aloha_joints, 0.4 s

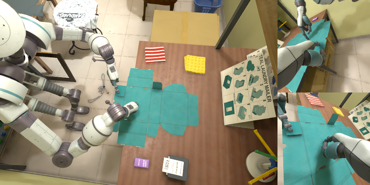R joints 67 29 -30 109 49 -92 -3, 708 -114 787, -11 -10 -99, 70 70 -15, 0, tips 44 96 117, 40 137 150, 8 50 80. L joints 51 43 -26 130 58 -83 -6, 550 139 769, -5 5 -100, -55 83 7, 0, tips 44 -96 117, 36 -169 129, 8 -50 80. Torso joints 352. Base. Camera 849 -447 1881, -8 41 -91, 99 12 -3
[0.889, 0.750, -0.456, 2.265, 1.004, -1.454, -0.102, 0.00, 0.044, -0.096, 0.117, 0.036, -0.169, 0.129, 0.008, -0.050, 0.080, 1.174, 0.505, -0.525, 1.895, 0.854, -1.608, -0.047, 0.00, 0.044, 0.096, 0.117, 0.040, 0.137, 0.150, 0.008, 0.050, 0.080, 0.352, 0.000, 0.000, 0.000]

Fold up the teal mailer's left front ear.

[0.707, 0.887, -0.188, 2.285, 1.216, -1.254, -0.257, 0.00, 0.044, -0.096, 0.117, 0.035, -0.172, 0.125, 0.008, -0.050, 0.080, 1.189, 0.501, -0.548, 1.877, 0.844, -1.640, -0.042, 0.00, 0.045, 0.096, 0.118, 0.040, 0.128, 0.152, 0.007, 0.049, 0.081, 0.351, 0.000, 0.000, 0.000]
